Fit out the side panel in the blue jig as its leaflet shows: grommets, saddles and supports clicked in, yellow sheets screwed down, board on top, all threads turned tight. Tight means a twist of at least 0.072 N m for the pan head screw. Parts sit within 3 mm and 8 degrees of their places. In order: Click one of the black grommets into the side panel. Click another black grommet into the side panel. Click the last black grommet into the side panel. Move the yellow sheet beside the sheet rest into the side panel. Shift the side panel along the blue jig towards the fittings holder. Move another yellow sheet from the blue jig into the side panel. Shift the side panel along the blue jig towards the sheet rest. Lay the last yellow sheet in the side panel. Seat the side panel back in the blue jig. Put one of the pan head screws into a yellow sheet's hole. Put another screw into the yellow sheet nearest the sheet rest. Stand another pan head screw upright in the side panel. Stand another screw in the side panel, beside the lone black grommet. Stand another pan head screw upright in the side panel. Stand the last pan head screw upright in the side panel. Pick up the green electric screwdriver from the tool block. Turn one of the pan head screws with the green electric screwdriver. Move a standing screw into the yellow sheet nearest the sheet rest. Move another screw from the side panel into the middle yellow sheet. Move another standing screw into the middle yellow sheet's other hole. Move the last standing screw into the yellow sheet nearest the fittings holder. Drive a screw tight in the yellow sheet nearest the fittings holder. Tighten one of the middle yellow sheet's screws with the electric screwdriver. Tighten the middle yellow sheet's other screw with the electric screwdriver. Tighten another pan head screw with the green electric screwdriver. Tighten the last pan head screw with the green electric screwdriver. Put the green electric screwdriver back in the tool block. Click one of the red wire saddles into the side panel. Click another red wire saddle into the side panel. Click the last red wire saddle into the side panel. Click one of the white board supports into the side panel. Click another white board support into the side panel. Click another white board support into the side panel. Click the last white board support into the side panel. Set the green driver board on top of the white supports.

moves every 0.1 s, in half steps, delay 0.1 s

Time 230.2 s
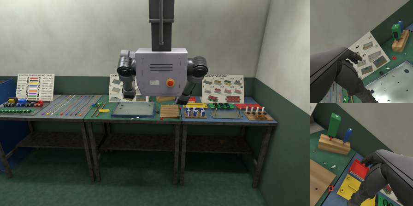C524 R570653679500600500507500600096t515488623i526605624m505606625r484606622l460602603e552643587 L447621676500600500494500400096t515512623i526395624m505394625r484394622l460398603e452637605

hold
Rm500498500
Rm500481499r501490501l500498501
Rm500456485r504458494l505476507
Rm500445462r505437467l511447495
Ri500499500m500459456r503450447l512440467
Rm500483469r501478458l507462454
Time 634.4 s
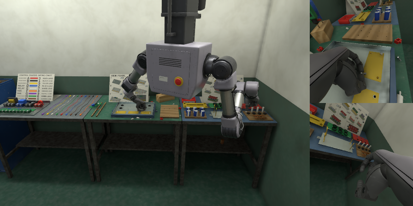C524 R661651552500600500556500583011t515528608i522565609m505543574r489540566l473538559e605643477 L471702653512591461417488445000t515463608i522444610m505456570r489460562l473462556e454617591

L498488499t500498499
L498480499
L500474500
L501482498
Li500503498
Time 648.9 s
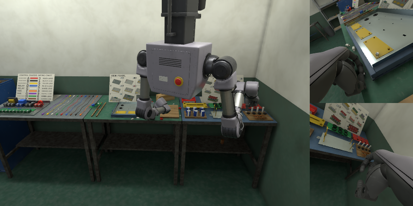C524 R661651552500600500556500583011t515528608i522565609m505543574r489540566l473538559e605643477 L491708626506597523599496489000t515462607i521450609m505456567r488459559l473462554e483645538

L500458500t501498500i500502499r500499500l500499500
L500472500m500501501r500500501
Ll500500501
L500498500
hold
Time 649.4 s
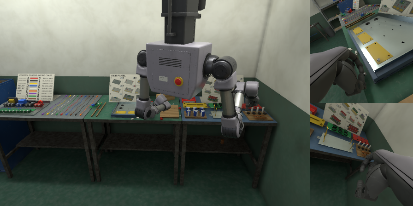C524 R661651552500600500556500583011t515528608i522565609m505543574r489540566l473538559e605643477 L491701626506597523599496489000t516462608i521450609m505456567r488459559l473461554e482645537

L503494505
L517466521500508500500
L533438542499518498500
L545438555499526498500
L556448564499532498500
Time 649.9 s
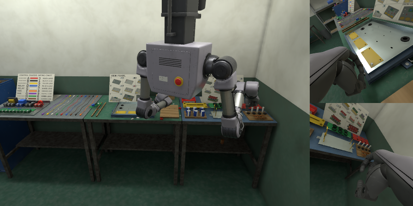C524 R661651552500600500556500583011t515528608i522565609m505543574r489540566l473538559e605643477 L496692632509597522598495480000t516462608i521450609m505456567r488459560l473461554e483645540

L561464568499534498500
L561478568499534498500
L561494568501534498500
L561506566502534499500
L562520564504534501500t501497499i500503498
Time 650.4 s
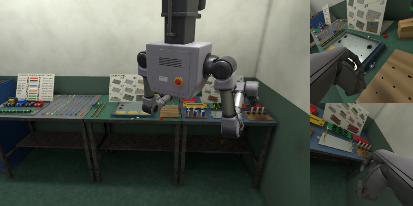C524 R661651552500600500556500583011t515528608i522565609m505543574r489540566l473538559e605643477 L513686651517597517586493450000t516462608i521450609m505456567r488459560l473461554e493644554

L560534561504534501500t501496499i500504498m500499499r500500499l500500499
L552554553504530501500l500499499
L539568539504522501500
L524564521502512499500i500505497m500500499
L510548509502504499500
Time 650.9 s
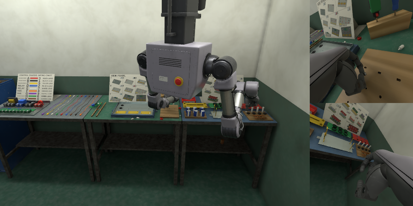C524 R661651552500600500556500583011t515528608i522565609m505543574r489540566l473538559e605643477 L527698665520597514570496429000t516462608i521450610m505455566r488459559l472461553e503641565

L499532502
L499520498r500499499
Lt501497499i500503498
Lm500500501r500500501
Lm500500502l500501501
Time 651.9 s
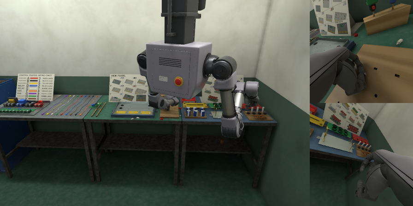C524 R661651552500600500556500583011t515528608i522565609m505543574r489540566l473538559e605643477 L528705665520597514570496428000t515462608i521450610m505456567r488459560l473461554e504640566

hold
Lt500501500i500499500
Lt500502500i500498500
Lt500504500i500496500
Lt500507500i501491500m500500502r500500502l500500501
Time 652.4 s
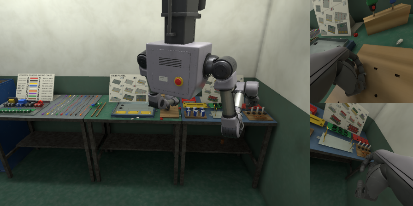C524 R661651552500600500556500583011t515528608i522565609m505543574r489540566l473538559e605643477 L528705665520597514570496428000t515463608i521448610m505456567r488459559l473461554e504640566

Lt500509501i501490500m500501504r500501504l500501503
Lt500506500m500501505r500501505l500501504
Lm500500504r500501504l500501504
Lm500500503r500500503
L500498500
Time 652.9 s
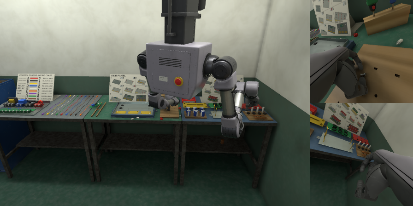C524 R661651552500600500556500583011t515528608i522565609m505543574r489540566l473538559e605643477 L528705665520597514570496428010t515472608i522437610m505456573r489460565l473463559e504640566

L500484500500502500500t500499500
L501470498t500498500
L496462493
L490464489
L492478492
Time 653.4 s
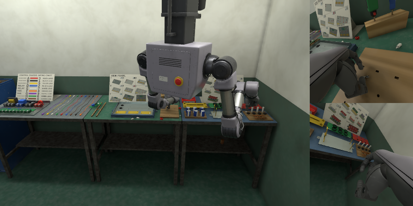C524 R661651552500600500556500583011t515528608i522565609m505543574r489540566l473538559e605643477 L527698664520597514569496428008t515470608i522437610m505457574r489460566l473463559e503641565

L497492497
hold
hold
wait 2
L502500501
hold
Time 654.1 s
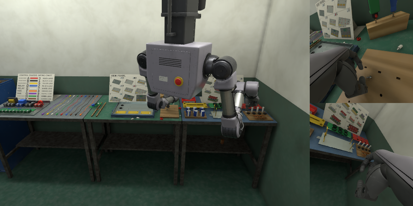C524 R661651552500600500556500583011t515528608i522565609m505543574r489540566l473538559e605643477 L527696664520597514569496428008t515470608i522437610m505457574r489460566l473463559e502641563

hold
hold
L501478496499508502500
L503456490499516502500
L502452484501526504500
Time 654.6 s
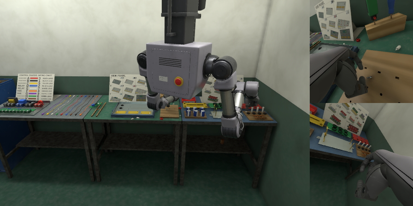C524 R661651552500600500556500583011t515528608i522565609m505543574r489540566l473538559e605643477 L527693663520597513566497425008t515470608i522437610m505457574r489460566l473463559e501641563

L504458478500534506500
L506462477500536508500
L506462477500538508500
L506460477500538506500
L504460476500538506500
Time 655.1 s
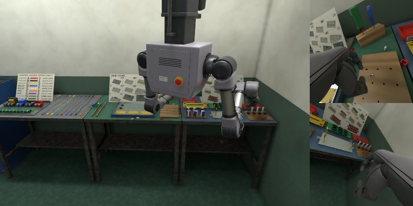C524 R661651552500600500556500583011t515528608i522565609m505543574r489540566l473538559e605643477 L528681657517598508539501408008t515470608i522437610m505457574r489460566l473463559e496643556

L504460476500536506500
L506460479500536506500
L506462479500536508500
L504460478500538508500
L506460477498538506500
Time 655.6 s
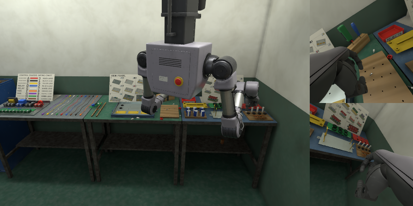C524 R661651552500600500556500583011t515528608i522565609m505543574r489540566l473538559e605643477 L529670650512599503504503400008t515470608i522437610m505457574r489460566l473463559e491644553

L506462477498536506500
L506462477500536506500
L506462477500536506500
L504460476500538508500
L504460476500538508500
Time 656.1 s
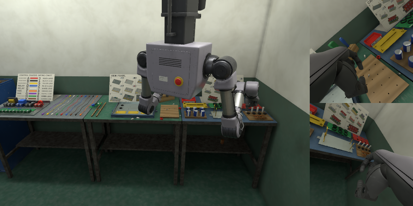C524 R661651552500600500556500583011t515528608i522565609m505543574r489540566l473538559e605643477 L531659643506600501469502405008t515470608i522437610m505457574r489460566l473463559e486644554

L506458477498538506500
L506464479498534506500
L503476488499520504500
hold
hold
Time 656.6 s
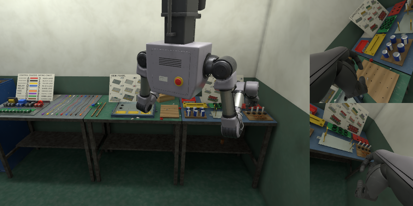C524 R661651552500600500556500583011t515528608i522565609m505543574r489540566l473538559e605643477 L532651639500600500444500417008t515470608i522437610m505457574r489460566l473463559e483643558

L500502500500500500500
hold
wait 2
B501503505
B501507513
B502512522
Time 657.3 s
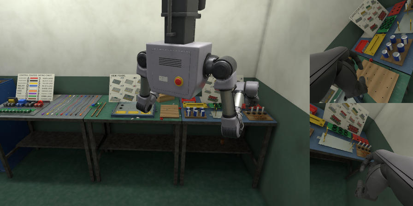C524 R660651553500600500556500583011t515528608i522565609m505543574r489540566l473538559e605643477 L531651639500600500445500417008t515470608i522437610m505457574r489460566l473463559e482643558

B503517531
B504522540
L498498501 B505527548
B505531555
B505535562
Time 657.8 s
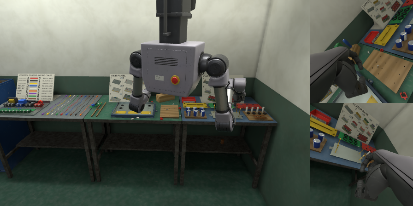C524 R647651573500600500546500589011t515528608i522565609m505543574r489540566l473538559e599643494 L509651644500600500454500411008t515470608i522437610m505457574r489460566l473463559e467643558

B506537566
B506539572
B506541575
B506543578
B506544579
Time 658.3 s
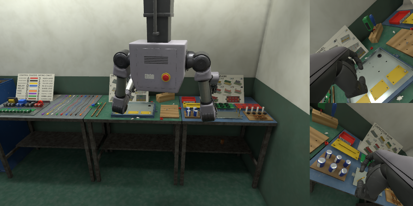C524 R609651612500600500522500597011t515528608i522565609m505543574r489540566l473538559e582643525 L458651646500600500478500402008t515470608i522437610m505457574r489460566l473463559e437643552

B506544579
B506545580
B506544579
B506541574
B505539570
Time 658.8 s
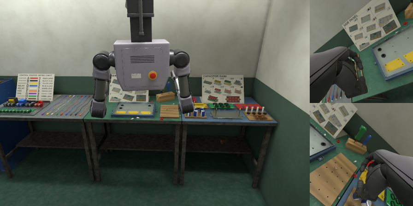C524 R551651645500600500492500600011t515528608i522565609m505543574r489540566l473538559e552643554 L397651632500600500509500400008t515470608i522437610m505457574r489460566l473463559e406643536

B505536566
B505534561
B505530554
B505526547
B504521539
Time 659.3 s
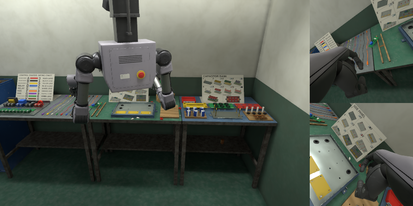C524 R493651658500600500465500594011t515528608i522565609m505543574r489540566l473538559e522643569 L348651603500600500536500407008t515470608i522437610m505457574r489460566l473463559e385643516

B503517531
B502512522
B502507514
hold
hold
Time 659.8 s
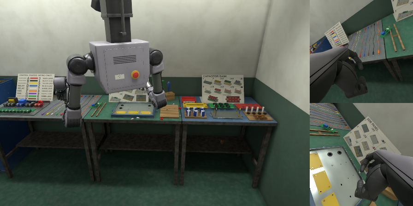C524 R470651659500600500455500589011t515528608i522565609m505543574r489540566l473538559e509643574 L332651588500600500545500411008t515470608i522437610m505457574r489460566l473463559e378643506

hold
hold
hold
hold
hold
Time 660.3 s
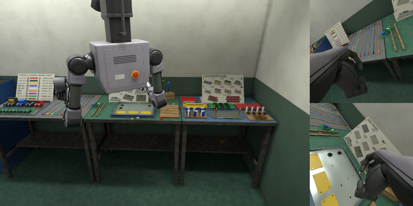C524 R471651659500600500455500589011t515528608i522565609m505543574r489540566l473538559e509643574 L332651589500600500545500411008t515470608i522437610m505457574r489460566l473463559e379643507

R539526502496506507500t500501500i500498500
R577550506493514513500i500499500
R596558504490516514500t501503499i500497499m500500498r500500498l500500499
R594560506490516516500t500502500i500499500m500500501r500500501l500499500
R589558507492516516500t500501500i500498500m500500501r500500501
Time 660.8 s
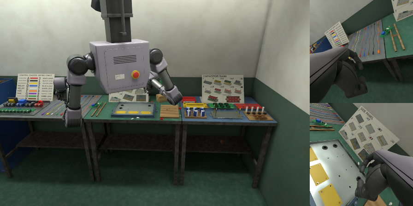C524 R486661660492599495463502593008t516530608i522562609m505543573r489540565l473538559e536635573 L333651589500600500545500411008t515470608i522437610m505457574r489460566l473463559e378643507

R592560505492516516500t500503499i500497499m500500498r500500499l500500499
R594560504492516516500t500499500i500500501m500501500r500501500l500500501
R594560506492516514500t500500501i500501501m500500501r500500501l500500501
R592560505492516514500r500500501l500500501
R590560505490516514500
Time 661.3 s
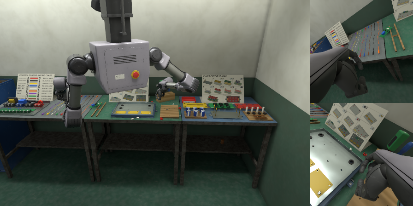C524 R508676661478597489476505597007t516531608i522561610m505544574r489540566l473537560e565612573 L332651589500600500545500411008t515470608i522437610m505457574r489460566l473463559e378643507

R592562505490516514500
R587560506492516514500
R565556505495512511500
R539550502497506505500
R516532500
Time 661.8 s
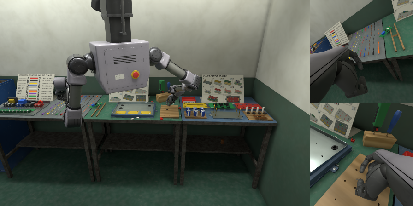C524 R531694663462592486488511599007t516531609i522562610m505543575r489540566l473538560e568607575 L332651589500600500545500411008t515470608i522437610m505457574r489460566l473463559e378643507

hold
hold
hold
R493516511500494500500
R487530519498486499500
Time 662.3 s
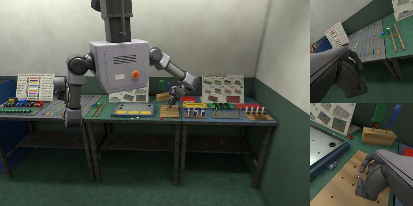C524 R533696663463591485488512599007t516531609i522562610m505543575r489540566l473538560e566610575 L332651589500600500545500411008t515470608i522437610m505457574r489460566l473463559e379643507

R485534517
R494532509500496500500
R500522500
hold
hold
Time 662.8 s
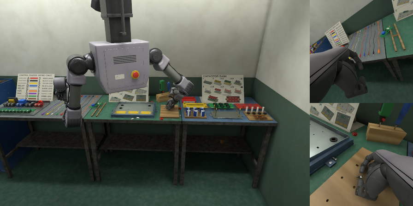C524 R530704666463591482482512598007t516531609i522562610m505543575r489540566l473538560e557619579 L332651589500600500545500411008t515470608i522437610m505457574r489460566l473463559e379643507

hold
hold
hold
R500504500
R500508500
R500508500
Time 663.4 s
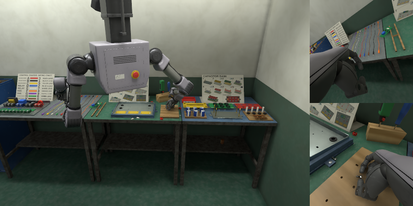C524 R530704666463591482482512598007t516531609i522562610m505543575r489540566l473538560e557619579 L332651589500600500545500411008t515470608i522437610m505457574r489460566l473463559e378643507

hold
R501504498
Rt500502500i500499501
Rt500506500i500496501
hold
Ri500495500
Rt500503500i500495500
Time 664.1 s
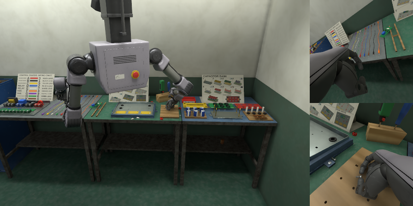C524 R530705666463591483482511598001t516535609i522559610m505543575r489540566l473538560e556619579 L332651589500600500545500411008t515470608i522437610m505457574r489460566l473463559e379643507

Ri500495500
Rt500499499i500499499m500500499
Rt500501498i500498498m500500497r500500498l500500498
Rr500500497
Rt500503499i500497499m500500497r500500497l500500497
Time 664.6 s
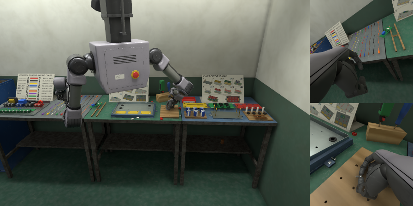C524 R530705666463591482482512598000t516536608i522555609m505543573r489540566l473538559e556619579 L332651589500600500545500411008t515470608i522437610m505457574r489460566l473463559e379643507

Rt500502500m500500497r500500497
Rm500500497r500500497l500500498
Rm500500497r500501498l500501498
Rr500501498
R501494498
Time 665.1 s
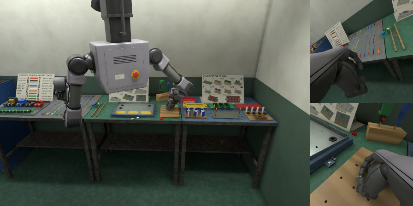C524 R530705666463591482482512598000t516537608i522555609m505543569r489540561l473538556e556619579 L332651589500600500545500411008t515470608i522437610m505457574r489460566l473463559e378643507

R500484500
R499468502
R499458502
R500472500
R500490500r500500501
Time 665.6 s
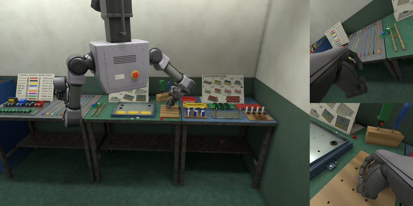C524 R530699666464591482482512598000t515536608i522555609m505543568r488541560l473538555e561615578 L332651589500600500545500411008t515470608i522437610m505457574r489460566l473463559e378643507

hold
hold
R480488499499508489500
R459476498500518477500
R451476498503522472500
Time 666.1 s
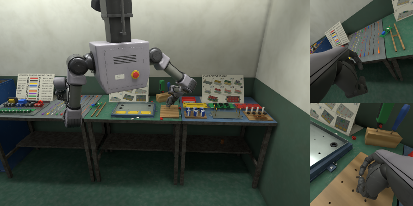C524 R530697666464592482483513598000t515536608i522555609m505543568r488541561l473538555e561615577 L332651589500600500545500411008t515470608i522437610m505457574r489460566l473463559e378643507

R451482499503522472500
R452486502501522473500
R452486502501522471500
R452490500501522471500t501503499
R452492500501522471500
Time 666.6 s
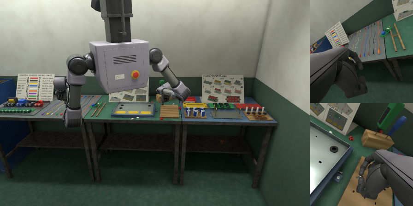C524 R517691666488599489509512599000t515536608i522554609m505543568r488541561l473538555e548629570 L332651589500600500545500411008t515470608i522437610m505457574r489460566l473463559e379643507

R452494500501522471500r500500499
R452496502501522471500
R452500502501522471500
R452502500499520471500
R452504500499520471500
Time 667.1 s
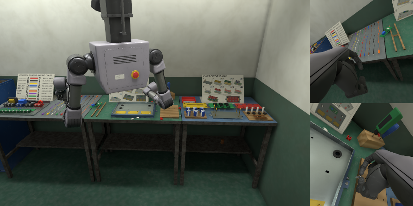C524 R505690667512599490532505595000t516537608i522555609m505543568r488541560l473538555e517642570 L332651589500600500545500411008t515470608i522437610m505457574r489460566l473463559e379643507

R452506502499522471500
R452508502499522471500
R454512500501520473500
R463524501502516478500
R473532501500512484500
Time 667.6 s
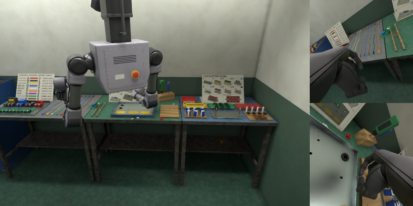C524 R494691667535593486551494586000t516537608i522555609m505543568r488541560l473538555e491643575 L332651589500600500545500411008t515470608i522437610m505457574r489460566l473463559e379643507

R487530501
R498524499501500498500
R501514498
R501506498
hold
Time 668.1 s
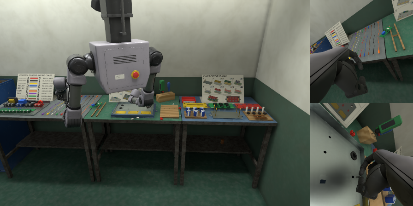C524 R490698666541590484554490583000t516537608i522555609m505543568r488541560l473538555e485641579 L332651589500600500545500411008t515470608i522437610m505457574r489460566l473463559e379643507

hold
hold
hold
R499502502502502507500
R499504502505502512500
R499506502504500509500
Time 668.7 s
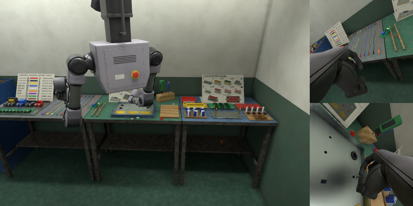C524 R490698667539591485555491583000t516537608i522555609m505543568r488541560l473538555e486641578 L332651589500600500545500411008t515470608i522437610m505457574r489460566l473463559e378643507

R498506501501500504500
R496504501499500498500
R496502501498500493500
R496502501496500491500
R496502501497500489500
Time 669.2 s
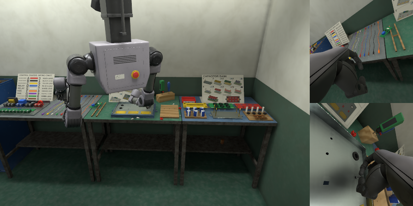C524 R489700667537592485555491583000t516537608i522555609m505543568r488541560l473538555e486641579 L332651589500600500545500411008t515470608i522437610m505457574r489460566l473463559e378643507

hold
R500500500499500498500
hold
hold
R496500501497498489500
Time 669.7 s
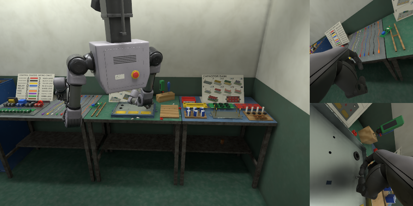C524 R489700667542589483555490583000t516537608i522555609m505543568r488541560l473538555e484640580 L332651589500600500545500411008t515470608i522437610m505457574r489460566l473463559e379643507

R494502500493498478500
R492504500492498475500
R494504500493498480500
R498502501495498488500
hold
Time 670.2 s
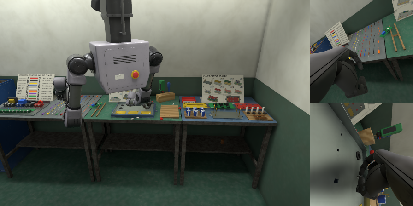C524 R488700667556580480551485585000t516537608i522555609m505543568r488541560l473538555e479638585 L332651589500600500545500411008t515470608i522437610m505457574r489460566l473463559e379643507

hold
hold
hold
Rt500501500i500498499r500500501
Ri500499500r500500501
Rt500499500i500501500r500500499
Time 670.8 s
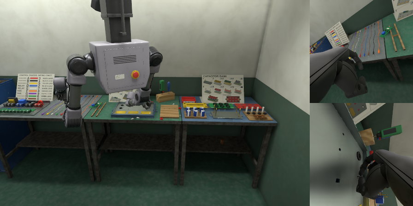C524 R488700667558579479551485585000t516537608i522555609m505543568r488541560l473538555e478637586 L332651589500600500545500411008t515470608i522437610m505457574r489460566l473463559e378643507

Rr500500499
Rt500499500i500501500
Rt500498500i500503500m500500501r500500501l500500501
Rt500495500i501506500m500500503r500499504l500499502
Rt500496500m500500505r500499505l500499503
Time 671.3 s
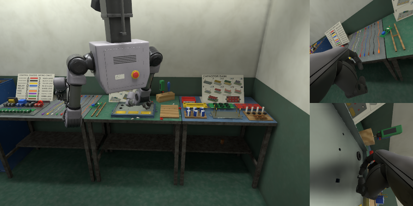C524 R488700667558579479551486585000t516536608i522556610m505543568r488541560l473538555e478637586 L332651589500600500545500411008t515470608i522437610m505457574r489460566l473463559e378643507

Rm500500505r500499504l500499503
Rr500500503
Rl500500502
hold
hold
R500494500
